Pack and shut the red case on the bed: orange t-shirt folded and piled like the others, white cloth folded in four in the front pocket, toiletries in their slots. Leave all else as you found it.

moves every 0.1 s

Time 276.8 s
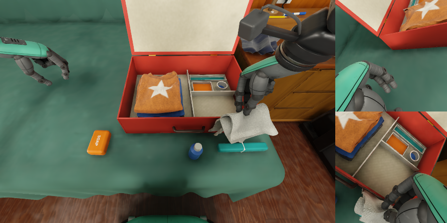C556 R547565296499590457500543590000t513539624i524551625m500556625r490543556l478542551e617528249 L409572331500600500428500431033t515477625i524429625m507428626r490460566l478461559e374534235 E500527

R500502505
R500502505
R500502505
R499503505
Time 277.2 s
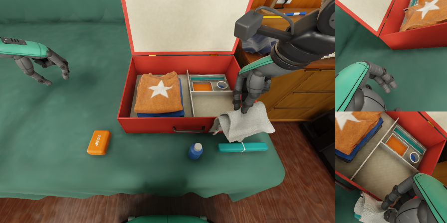C556 R546567299499590457500543590000t513539624i524551625m500556625r490543556l478542551e617529251 L409572331500600500428500431033t515477625i524429625m507428626r490460566l478461559e374534235 E500527

R499503505
R500503504
R500502504
R500502505e498497503
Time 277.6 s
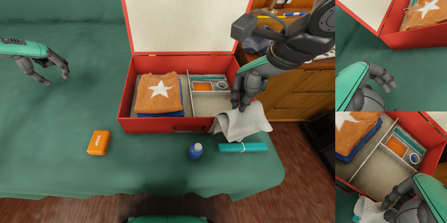C556 R546568301499590457500543590000t513539624i524551625m500556625r490543556l478542551e616529252 L409572331500600500428500431033t515477625i524429625m507428626r490460566l478461559e374534235 E500527

R499502505500500499500
R499503505
R500503505
R500503505
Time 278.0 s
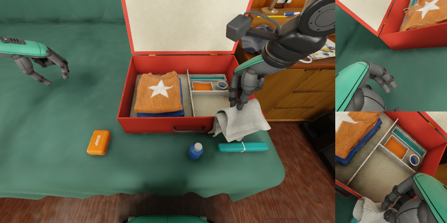C556 R546569303500590456501544590000t513539624i524551625m500556625r490543556l478542551e615529253 L409572331500600500428500431033t515477625i524429625m507428626r490460566l478461559e374534235 E500527

R500503504
R500503504
R500503505
R499503505
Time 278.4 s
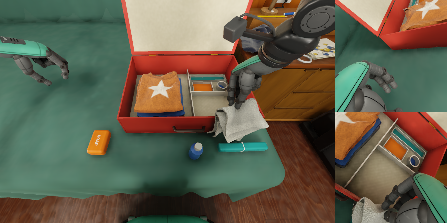C556 R546570305500590456501544590000t513539624i524551625m500556625r490543556l478542551e614529254 L409572331500600500428500431033t515477625i524429625m507428626r490460566l478461559e374534235 E500527

R499503504
R500503504501500500500
R500503505
R500503505
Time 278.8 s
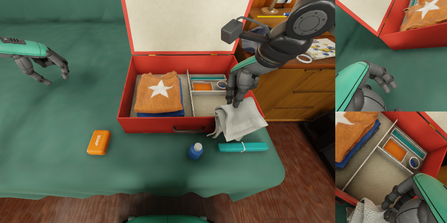C556 R546572307500590457500543590000t513539624i524551625m500556625r490543556l478542551e614530255 L409572331500600500428500431033t515477625i524429625m507428626r490460566l478461559e374534235 E500527

R500504504
R500504504
R499504504
R499504504
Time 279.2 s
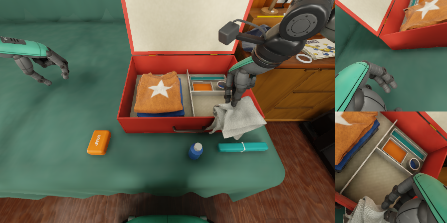C556 R546574309500590457500543590000t513539624i524551625m500556625r490543556l478542551e613531256 L409572331500600500428500431033t515477625i524429625m507428626r490460566l478461559e374534235 E500527

R500504504
R500503504
R500503504
R500504504
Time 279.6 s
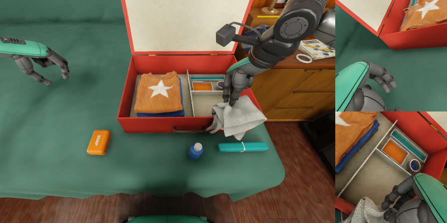C556 R546575311500590457500543590000t513539624i524551625m500556625r490543556l478542551e612531257 L409572331500600500428500431033t515477625i524429625m507428626r490460566l478461559e374534235 E500527

R500504504
R499504503
R499504503
R500504504
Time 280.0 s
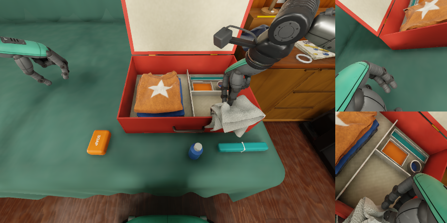C556 R545577312500590457500543590000t513539624i524551625m500556625r490543556l478542551e612532257 L409572331500600500428500431033t515477625i524429625m507428626r490460566l478461559e374534235 E500527

R500504504
R500504504
R500504504
R500504503
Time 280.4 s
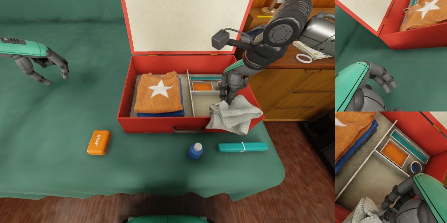C556 R545579314500590457501543590000t513539624i524551625m500556625r490543556l478542551e611533258 L409572331500600500428500431033t515477625i524429625m507428626r490460566l478461559e374534235 E500527

R500504503
R500504504
R500504504
R500504503
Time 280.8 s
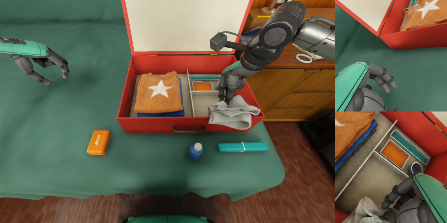C556 R545581316500590457500543590000t513539624i524551625m500556625r490543556l478542551e610534259 L409572331500600500428500431033t515477625i524429625m507428626r490460566l478461559e374534235 E500527

R500504503
R500504504
R500504504
R500504504
